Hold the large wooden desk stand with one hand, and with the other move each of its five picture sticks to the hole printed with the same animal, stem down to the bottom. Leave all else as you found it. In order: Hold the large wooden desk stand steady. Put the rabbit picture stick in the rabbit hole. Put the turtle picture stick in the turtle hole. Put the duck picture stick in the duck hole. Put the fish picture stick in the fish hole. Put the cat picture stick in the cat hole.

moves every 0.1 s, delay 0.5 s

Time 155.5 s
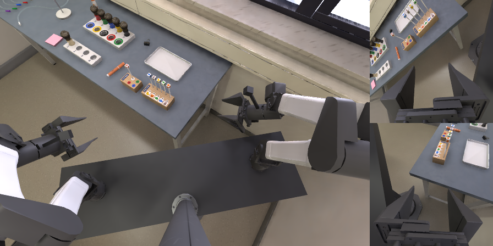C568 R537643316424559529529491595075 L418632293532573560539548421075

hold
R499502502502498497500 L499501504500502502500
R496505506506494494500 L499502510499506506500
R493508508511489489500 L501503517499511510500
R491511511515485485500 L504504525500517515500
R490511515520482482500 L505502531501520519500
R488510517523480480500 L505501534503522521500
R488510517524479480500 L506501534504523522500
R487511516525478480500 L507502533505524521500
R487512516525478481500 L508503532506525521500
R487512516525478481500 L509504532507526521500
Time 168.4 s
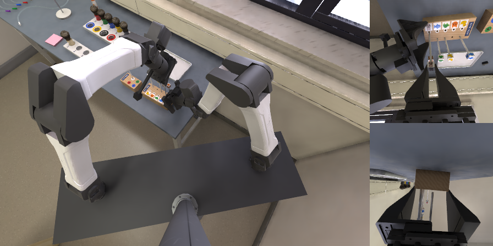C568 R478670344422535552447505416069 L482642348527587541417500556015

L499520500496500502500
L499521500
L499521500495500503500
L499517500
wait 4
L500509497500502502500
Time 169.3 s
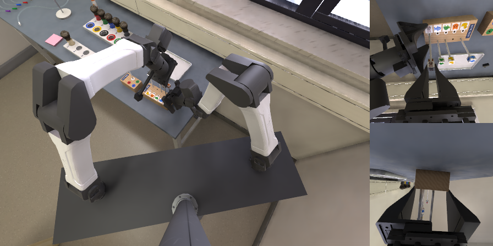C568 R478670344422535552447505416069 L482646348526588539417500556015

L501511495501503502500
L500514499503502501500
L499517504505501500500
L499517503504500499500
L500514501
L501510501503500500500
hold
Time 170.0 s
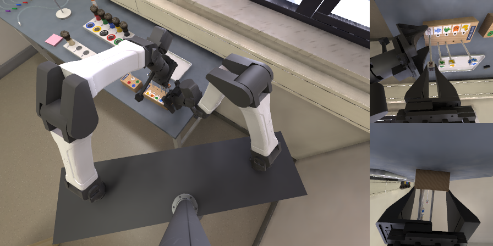C568 R478670344422535552447505416069 L482647348526589538417500556015

hold
L500500502501500500508
L500493503501500499500
L500479506503500498500
L500466508504499498500
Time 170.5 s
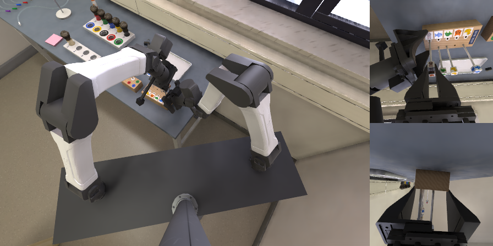C568 R478670344422535552447505416069 L482653348526588540418499557015

L499463505
L496466503502500499500
L492485506498500501500
L488504511494501503500
L489507520494501502500
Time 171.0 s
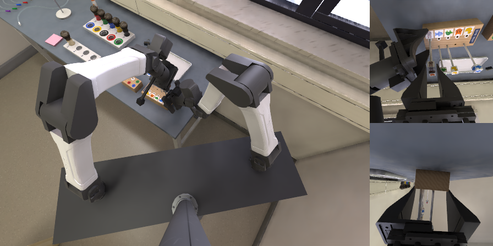C568 R478670344422535552447505416069 L482652348527588540418499557023

L491506526496502501500
L493510521
L494509512496502501500
L496506506497502501500
hold
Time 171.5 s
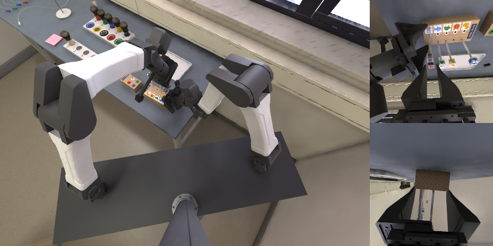C568 R478670344422535552447505416069 L482647349527587541417499556023

hold
hold
L499519499497500501500
L499530499497500502500
L501531503499500501500
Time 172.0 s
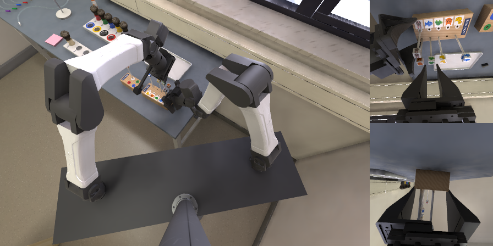C568 R478670344422535552447505416069 L479647357526588539417500556023

L503530506501500500500
L502531504500500500500
L501527502499500501497
L501517502500500500496
L501507501500500500497
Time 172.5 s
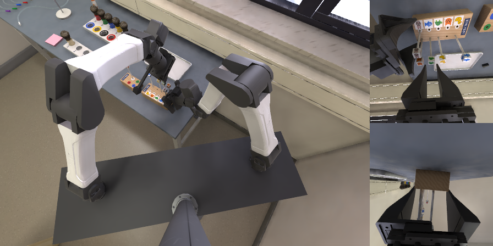C568 R478670344422535552447505416069 L479648356526588539418500557023

L500505500
L500504499499500500497
hold
L500505499499500501497
hold
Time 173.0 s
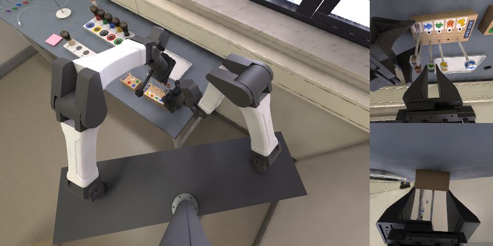C568 R478670344422535552447505416069 L480654357526588539418499557019

hold
L501500501498500501496
L502492502498500501508
L502471502499500500500
L501451500501500499500
L499445499503500499500
L496449497503500498500
L488463491504500498500
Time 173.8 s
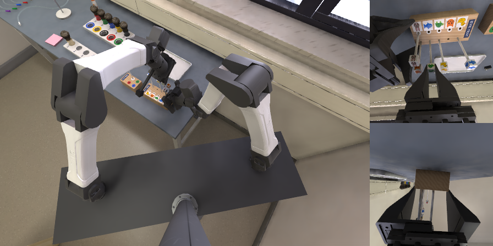C568 R478670344422535552447505416069 L480654358527588539418499557015

L479475488
L474482489506501498500
L469491493506501498500
L474504501504502498500
L483513508502502499500
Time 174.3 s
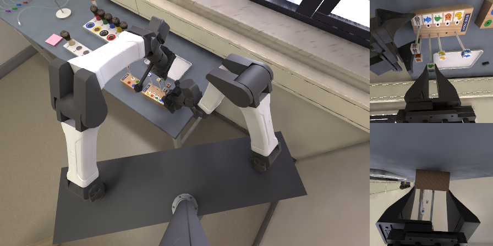C568 R478670344422535552447505416069 L481645358527588539418499557015

L493510509501502499500
L500506506
L502505503500501500500
hold
L502505502
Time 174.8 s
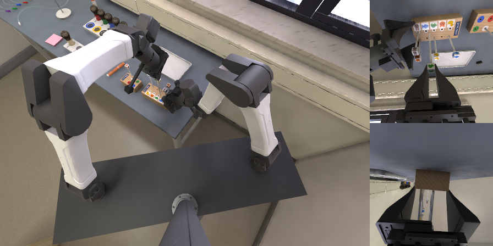C568 R478670344422535552447505416069 L473641354526587541417499556015

hold
L502504503
L503500507503502500500
L505495511505502499500
L505495510
L504497507503501499500
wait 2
L502511502498500501500
L502522500496500502500
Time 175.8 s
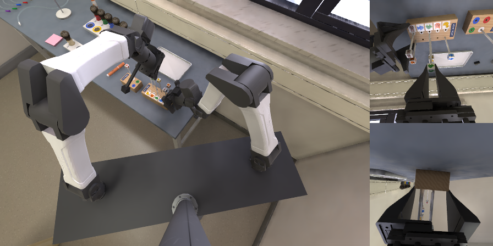C568 R478670344422535552447505416069 L471642356527587542418498557015

L501527499494500503500
L501530499
L501526500494500502500
L500520500
L498522500497500500500
L496528501498499499500
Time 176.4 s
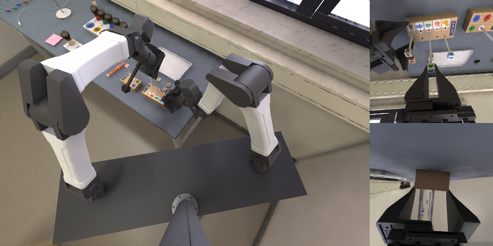C568 R478670344422535552447505416069 L471642356527586542418498557015

L500530503501500498500
L505529505503501498500
L505522504504501498500
L503512504
L502506503504500498500
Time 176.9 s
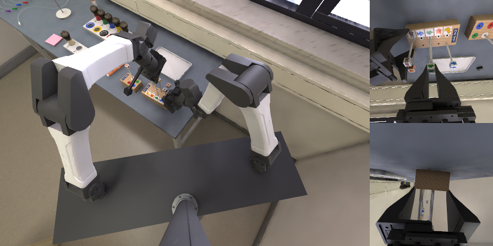C568 R478670344422535552447505416069 L471649356525589538418499557015

hold
hold
L502501502501500499510
L503493503501500500508
L503474505503500499500
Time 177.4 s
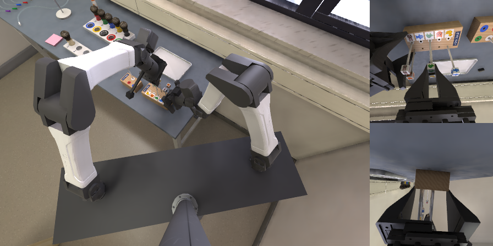C568 R478670344422535552447505416069 L471654356526588540418499557015

L503459505505500498500
L502468501501500500500
L501483497496501502500
L505492499494500502500
L509498504493500502500
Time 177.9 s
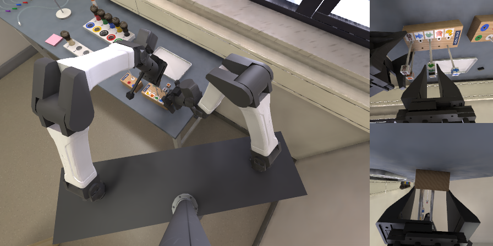C568 R478670344422535552447505416069 L471654356527587541418498557023

L512503509
L512508509495500502500
L509511503
hold
hold
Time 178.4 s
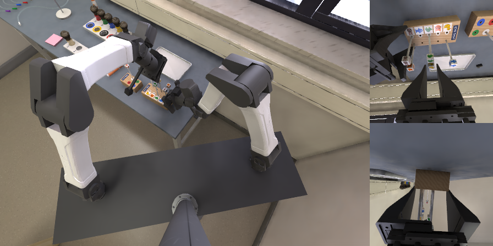C568 R478670344422535552447505416069 L472648357527587541418498557023

hold
L495518501498498501500
L489531502497497501500
L494532504499497500500
L500531505501498499500
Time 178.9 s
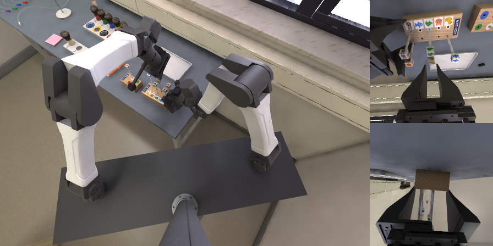C568 R478670344422535552447505416069 L475648360526588539418499558023

L502532502500499500500
L502528501499499500497
L502517501500499500496
L501508501500499500497
L499506500
L499506499499499501497
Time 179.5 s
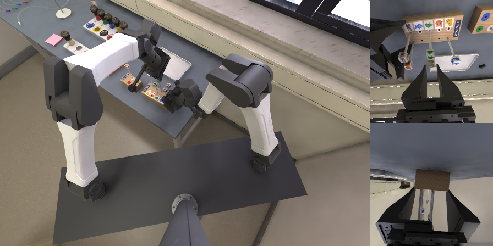C568 R478670344422535552447505416069 L474651360526589538418499557023

hold
L499506499499499501497
hold
hold
L498500501498499501496
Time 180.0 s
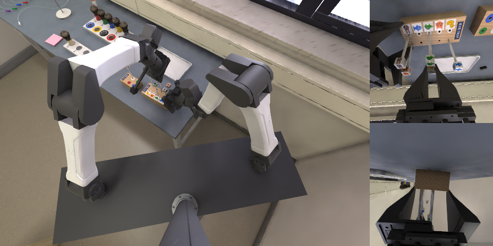C568 R478670344422535552447505416069 L474654361526588540418499557017

L497492502497499501508
L498471501499500501500
L499451501501500500500
L499447498502500499500
L496452497503500499500
L488465497
L479476500505501498500
L468482506506501498500
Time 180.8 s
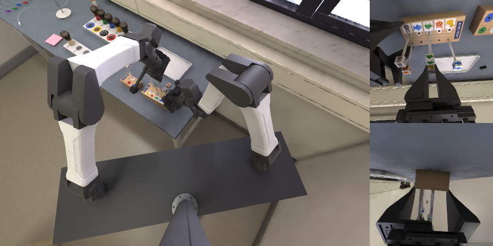C568 R478670344422535552447505416069 L474652361526588539418499557015

L458488508506501498500
L458494509505502499500
L465496510
L477499509504503499500
L488501507
